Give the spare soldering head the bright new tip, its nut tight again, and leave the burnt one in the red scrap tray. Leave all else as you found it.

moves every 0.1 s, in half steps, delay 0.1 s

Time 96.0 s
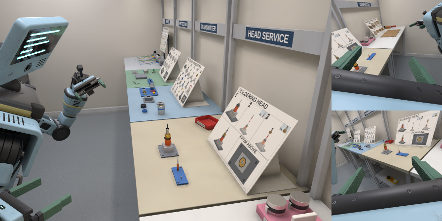C520 R429598377555507583583501445110e359654362 L417581522550507414418537456110e351644563

hold
R500496500 L500494500e494492508
R500484500e496484498 L498482500e484476518
R498470500500500498500e492470496 L498468500502500498500e476456524
R498458500e494460494 L498454498e476442524
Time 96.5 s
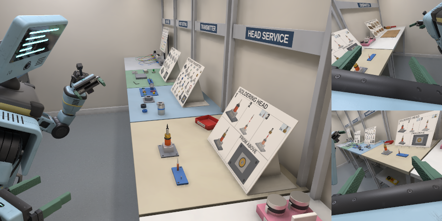C520 R429596377555507583583501445110e359652362 L416578522550507414418537456110e350641565

R500446500e498454490 L498444498e480434524
R500446498502500500500e500454490 L500444500e482436516
R500452498e498456494 L500450500500500498500e482440510
R500456500e498460498 L498454498e482444506
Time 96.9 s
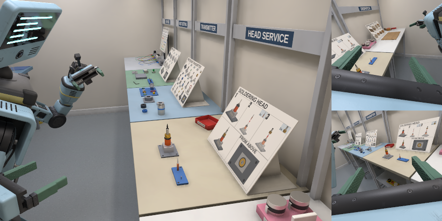C520 R429585377555506583584501445110e359643360 L416566522550508414418538456110e346628570

R498458500500500498500e500460498 L498456500e482444504
R498458500e500462500 L498458500e482446500
R500458500e500462498 L498458500e480444500
R500458500e500460496 L500458500e480442500
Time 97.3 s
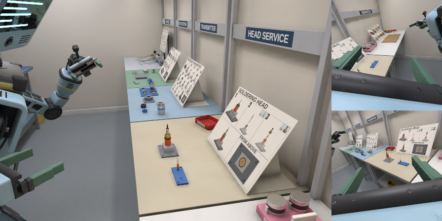C520 R429575377555505583584500445110e359634359 L416557522550507414419539457110e342616571

R500460500e500462496 L502460500e478442498
R500462500e498462494 L500464500e476442496
R500470500498500502500e496466496 L502476502500500502500e472448492
R502484502e494474498 L506492504e472460490
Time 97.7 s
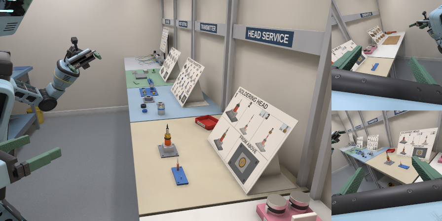C520 R429567377555505583584500445110e359626358 L416548522550507414419539457110e337603570

R504498502498500504500 L506506504498500504500e480480496
hold
hold
L498492498
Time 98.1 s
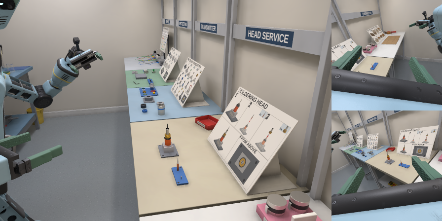C520 R430566377554508583584502445110e357622358 L417550523549507413418536456110e333598569

hold
B500501499
B503503494
B507507486
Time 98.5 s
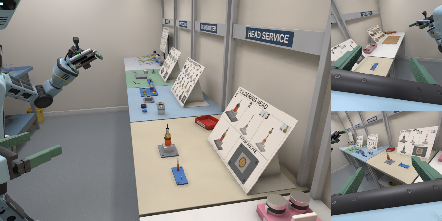C520 R429566377555508583583502445110e357622358 L417549522549508413418536456110e333598570

B512512476
B516518467
B520522459
B524525452
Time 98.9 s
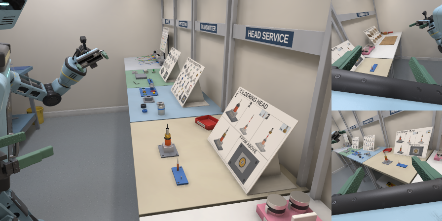C520 R425566377561507579579502438110e353622363 L424549523542508410415537463110e343598576

B528528446
B530530440
B532532435
B534534432
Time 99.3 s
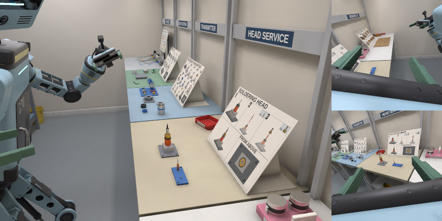C520 R416566380574507567567501426110e343622377 L440549524527508404410537478110e367598589

B535535431
B536536430
B535535430
B534534432
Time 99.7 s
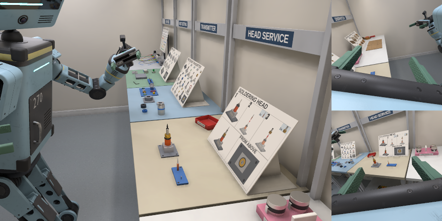C520 R405566385586507550550501414110e333622397 L459549521506508400407537497110e401598599

B533532436
B531531440
B527528445
B524525451
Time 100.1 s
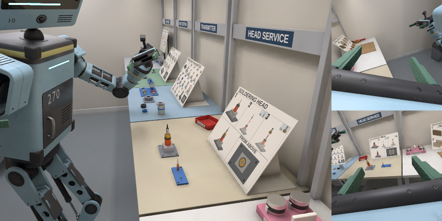C520 R397566392594508533533501406110e328622417 L475549515487508401408537515110e434598603

B520521458
B516517466
B512513475
B508509484
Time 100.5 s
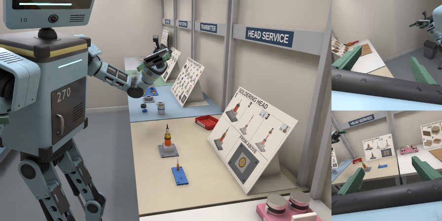C520 R393566396597508522522501402110e327622431 L485549509475507403411537526110e456598601

B503504493
hold
hold
hold
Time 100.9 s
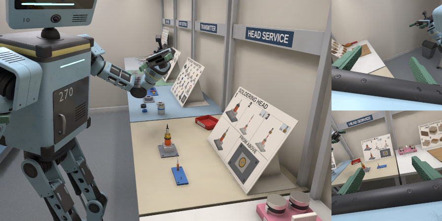C520 R392566397598507520520501402110e327622434 L486549508474508404411537527110e461598600

hold
hold
hold
hold
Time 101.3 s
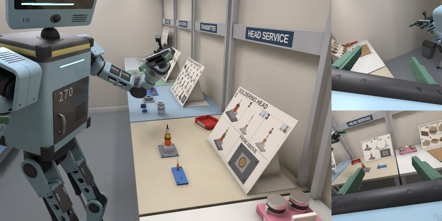C520 R392566397598508520520501402110e327622434 L486549508474508404411537527110e461598600

E501500
E515502
E542507
E576512
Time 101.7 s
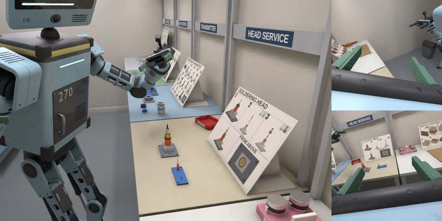C520 R392566397598507520520501402110e327622434 L486549508474508404411537527110e461598600

E607517
E628520
E635521
E626519
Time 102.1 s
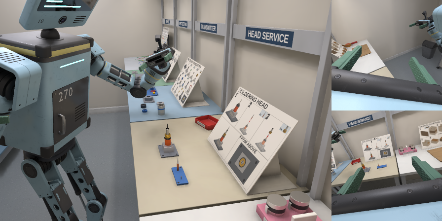C520 R392566397598507520520501402110e327622434 L486549508474508404411537527110e461598600

E602515
E567510
hold
hold
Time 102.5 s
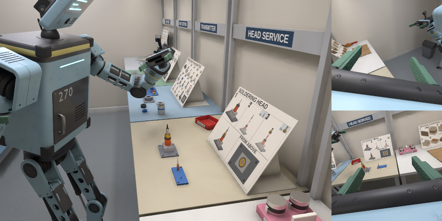C520 R392566397598507520520501402110e327622434 L486549508474508404411537527110e461598600

hold
hold
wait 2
R514504504498498502500 L499506504503502496500
R529506510494494503496 L499512508503504490495
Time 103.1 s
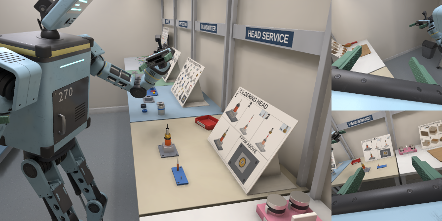C520 R392566397598507520520501402110e327622434 L486549508474508404411537527110e461598600

R554510519487488508500 L502520512506506485500
R575516526480482511495 L502528518511510479493
R591520530478480513500 L501534522514512474500
R596522533476480513496 L503540525514514470495
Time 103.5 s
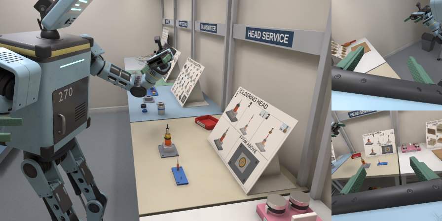C520 R403568401595515527529494404102e330622428 L486553511470515406417545533101e461597602

R598524535476478513500 L502542527514514468500
R598524533476478513496 L502540529514514468496
R598522533474478515500 L502540527516514470500
R598522533474478515497 L502540527516514470495
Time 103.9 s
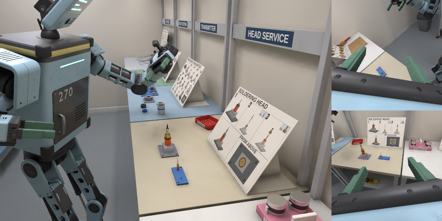C520 R424574408587530539545482412094e336618414 L486561517466532411433558546092e461594605

R601524532476478515500 L504540527514514470500
R599522532476478513496 L504540527514514470496
R595520531476480513500 L504538527514512470500
R589520530478480511496 L503536525514512472495
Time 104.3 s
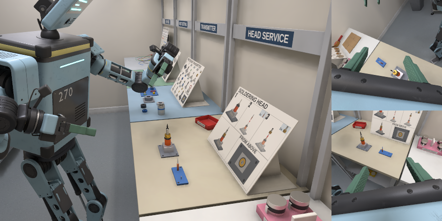C520 R446579415576547546561473426087e348606395 L487570522466549419453566559083e462592608

R580520533478480511500 L503534525514512474500
R574520538478482511500e592450464 L505534525514512474500
R566520549476480513496e605470486 L505534525514512472495
R557522570476478513500e616486506 L507538525514514472500
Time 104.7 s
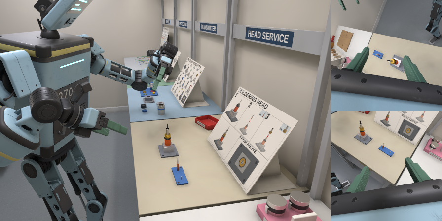C520 R463584422564561547574468441083e366593383 L488578528471563428473567569078e461590611

R549518585474478513496e620494522 L506536527514514470496
R540522594474478515500e622498537 L506540529514514470500
R537518596474476513496e619494546 L506536529514514468495
R536522596474476513500e614492556 L508538529514514470500
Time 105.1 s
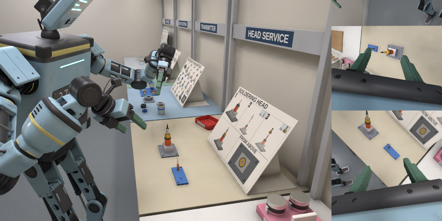C520 R474589438549576544586468460075e391591386 L489586534480575437496563577069e459589615

R535522596474478515496 L508538527514512470496
R535520596474478515500 L508536527514512468500
R535522596474478513496 L508536529516514468495
R535520596474478513500e589458571 L508536527514514470500
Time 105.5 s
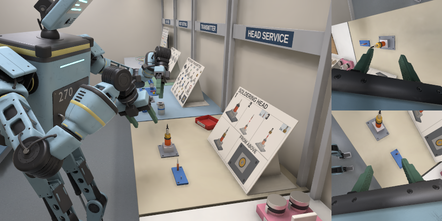C520 R482594459532588536594473482067e415588400 L491594540493584447518553583060e456589621

R534520593474476515496e583440570 L508536527514514470495
R536520592474476515500e578434577 L508536527514514470500
R536520592476478513496e570442594 L508534527514514468496
R536522594476478513500e563440603 L508534527514514470500
